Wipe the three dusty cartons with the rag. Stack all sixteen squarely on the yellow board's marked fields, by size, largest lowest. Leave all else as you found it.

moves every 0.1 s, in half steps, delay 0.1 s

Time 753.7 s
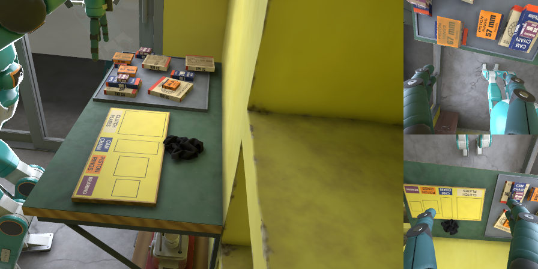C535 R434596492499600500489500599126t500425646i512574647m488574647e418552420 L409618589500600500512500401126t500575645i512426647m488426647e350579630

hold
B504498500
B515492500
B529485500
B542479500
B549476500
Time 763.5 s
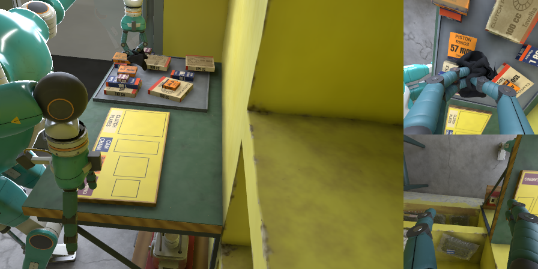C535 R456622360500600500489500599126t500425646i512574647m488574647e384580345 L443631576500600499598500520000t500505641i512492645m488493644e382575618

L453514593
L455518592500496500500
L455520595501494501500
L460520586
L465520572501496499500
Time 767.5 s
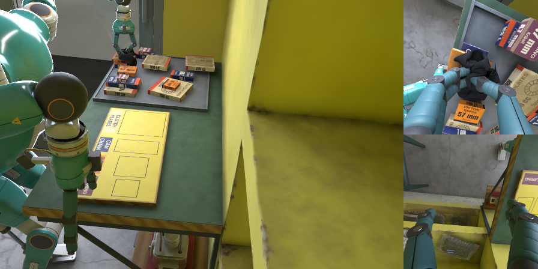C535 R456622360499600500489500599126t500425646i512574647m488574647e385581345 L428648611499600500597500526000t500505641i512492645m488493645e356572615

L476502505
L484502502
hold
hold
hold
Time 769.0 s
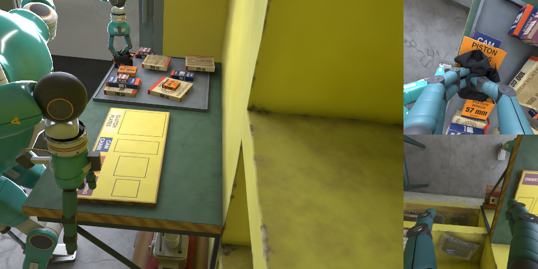C535 R456622360499600500489500599126t500425646i512574647m488574647e385581345 L428648604499600501597501526000t500505641i512492645m488493645e357572615

L538502524
L514502546
L502504557
L497504555
L477502536
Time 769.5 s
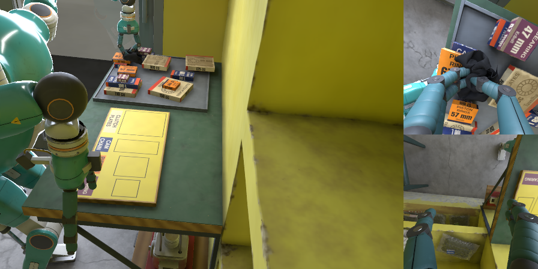C535 R456622360499600500489500599126t500425646i512574647m488574647e385581345 L433648614499600500597501526000t500505641i512492645m488493645e361572616

L455502516e453494489
L441504505
L443504502
L465502500
L487502499
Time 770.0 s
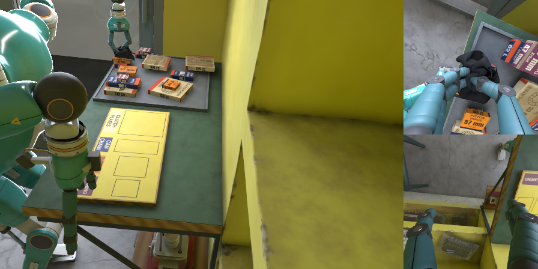C535 R456622360500600500489500599126t500425646i512574647m488574647e385581345 L421648616500600501597500526000t500505641i512492645m488493645e349570612

hold
hold
hold
hold
hold
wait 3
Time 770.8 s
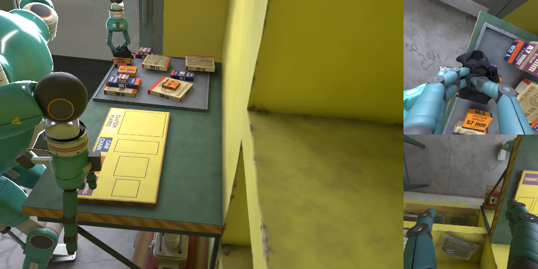C535 R456622360499600500489500599126t500425646i512574647m488574647e385581345 L421648616500600500597500526000t500505641i512492645m488493645e349570612

hold
hold
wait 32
L500488500
L503472500
L514456497500498500500t500481489
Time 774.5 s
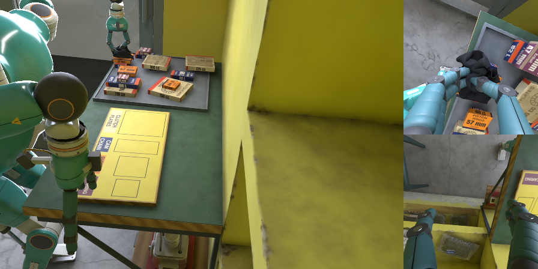C535 R456622360499600500489500599126t500425646i512574647m488574647e385581345 L421646616499600500597500526000t500505641i512492645m488493645e349570612

L531448493500496500500
L558460486500490500500
L583478482500486500500
L596492477500484500500
L594498476500484500500
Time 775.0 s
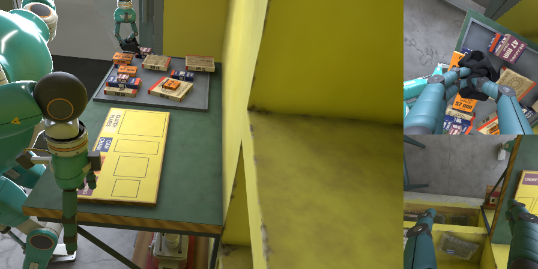C535 R456622360499600500489500599126t500425646i512574647m488574647e385581345 L435637613500600500594500534000t500505641i512492645m488493645e364573616

L593502477500484500500
L591502479500484500500
L583504479501486499500
L569506482501488499500
L546510489501492499500
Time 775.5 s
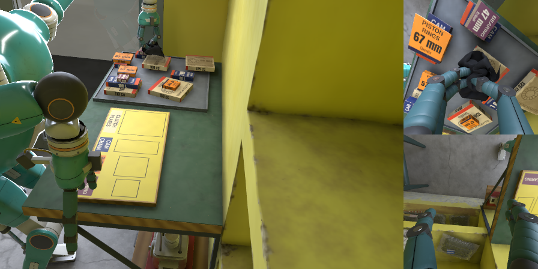C535 R456622360499600500489500599126t500425646i512574647m488574647e385581345 L459637607499600500588501547000t500505641i512492645m488493645e387580618

L527512492
L511508497500498500500
hold
hold
L500500500
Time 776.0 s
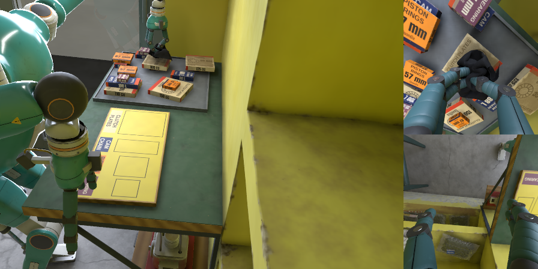C535 R456622360499600500489500599126t500425646i512574647m488574647e385581345 L464639606499600500587501550000t500505641i512492645m488493645e391582617

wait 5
L500512503e496492499
L500524506e494496500
L502530504
L500534503
L500524500
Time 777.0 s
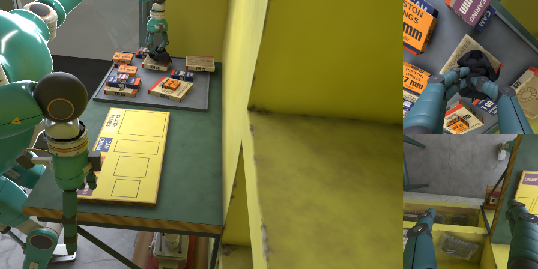C535 R456622360499600500489500599126t500425646i512574647m488574647e385581345 L464644607499600500587501550000t500505641i512492645m488493645e391582617

L500514500
hold
L500502500
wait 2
L499500499
L496502496
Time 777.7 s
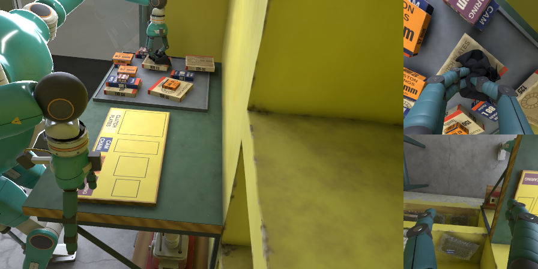C535 R456622360499600500489500599126t500425646i512574647m488574647e385581345 L464647607499600500587501550000t500505641i512492645m488493645e391582617

L493502493
L491502492
L495502490
L511502491
L524502498
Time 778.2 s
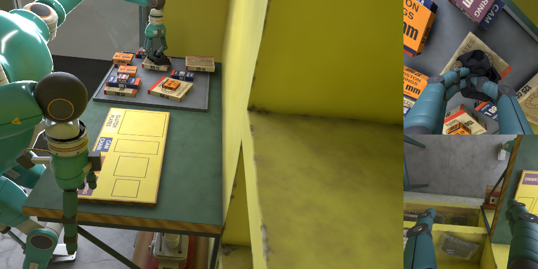C535 R456622360499600500489500599126t500425646i512574647m488574647e385581345 L463647605499600500587500550000t500505641i512492645m488493645e390582618

L522502512
L509502522
L494502521
L483502515
L479502505
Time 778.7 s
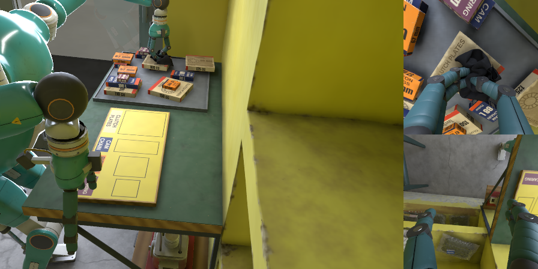C535 R456622360499600500489500599126t500425646i512574647m488574647e385581345 L466648608499600500587501550000t500505641i512492645m488493645e393583617

L480504492
L487504479
L494502478
L498502484
L500502494
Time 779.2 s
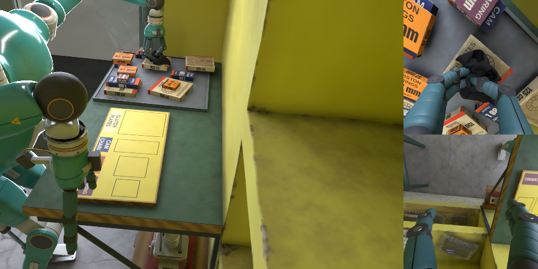C535 R456622360499600500489500599126t500425646i512574647m488574647e385581345 L462648605499600500587500550000t500505641i512492645m488493645e389582618

hold
hold
L483502486
L474502475
L501502479
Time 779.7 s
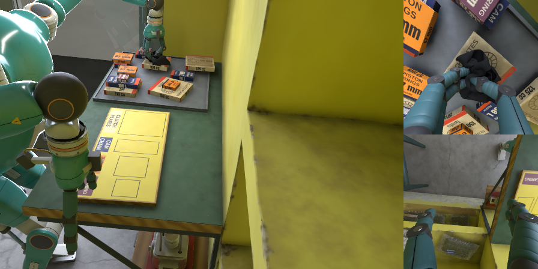C535 R456622360499600500489500599126t500425646i512574647m488574647e385581345 L460648603499600500587500550000t500505641i512492645m488493645e387581618

L536502488
L556504493
L554502498
L536502520
L517502543
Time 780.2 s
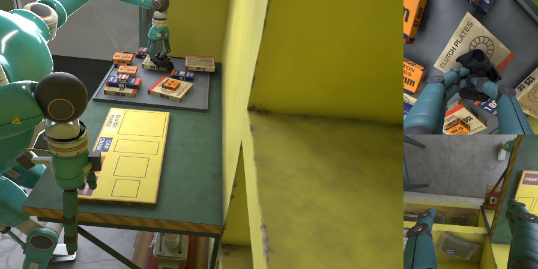C535 R456622360499600500489500599126t500425646i512574647m488574647e385581345 L469648601499600500587501550000t500505641i512492645m488493645e397585616

L507502556
L503502555
L481502537
L457502517
L444502507
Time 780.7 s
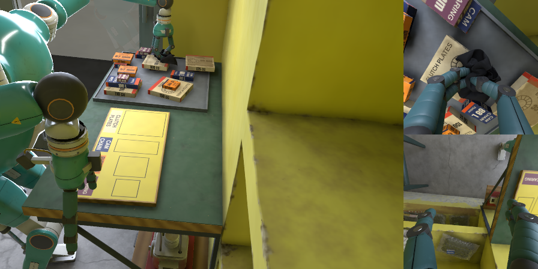C535 R456622360499600500489500599126t500425646i512574647m488574647e385581345 L468648612499600500587501550000t500505641i512492645m488493645e392584617

L443502502
L457502473
L467502444
L474502429
L481502433
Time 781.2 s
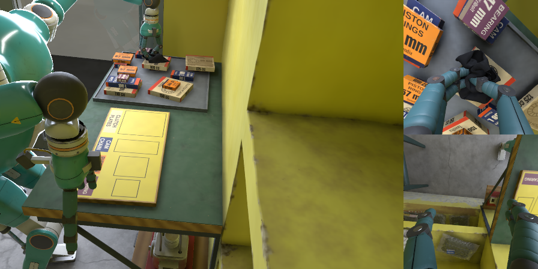C535 R456622360499600500489500599126t500425646i512574647m488574647e385581345 L456648605500600501587500550000t500505641i512492645m488493645e383580618

L511502453
L545502476
L562502490e556518493
L563502494e556516490
L563502494e556516487
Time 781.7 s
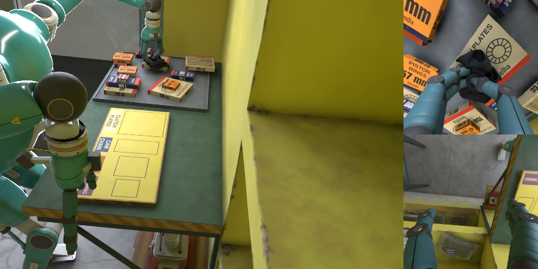C535 R456622360499600500489500599126t500425646i512574647m488574647e385581345 L463648597499600500587501550000t500505641i512492645m488493645e394583617

L559502498
L542502523
L521502547
L509502561
L506502563
